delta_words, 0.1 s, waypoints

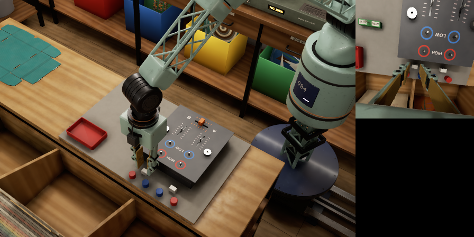R -70 1090 753, 0 100 0, 82 0 -57, 36. Base. Camera 1154, 3 75 66, 100 -4 0

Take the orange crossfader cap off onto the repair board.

R right 10 up 46 away 9 tipaway 0 B500500500
